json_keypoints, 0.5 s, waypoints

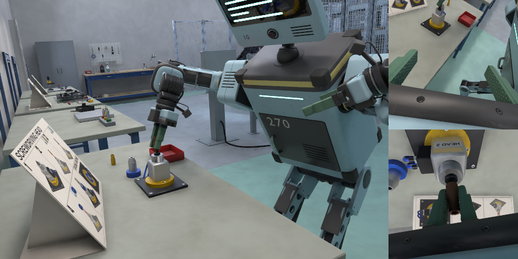R 514 -250 145, 41 1 -91, -1 100 0, 18. L 329 224 296, 15 -89 -42, -97 -21 9, 110. Base. Camera 1000 614 432, -59 -77 -24, -78 62 -7
{"right": {"points": [464.5, -251.0, 254.8, 514.2, -269.3, 145.4, 513.8, -231.5, 145.5]}, "left": {"points": [310.8, 331.1, 346.8, 265.6, 210.5, 301.7, 392.3, 237.5, 290.2]}, "base": [0.0, 0.0, 0.000]}

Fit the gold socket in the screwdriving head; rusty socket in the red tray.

{"right": {"points": [427.6, -290.3, 291.6, 475.5, -306.6, 182.3, 478.1, -286.7, 182.3]}, "left": {"points": [310.4, 331.1, 346.9, 265.3, 210.5, 301.8, 391.9, 237.5, 290.3]}, "base": [0.0, -0.2, 0.000]}
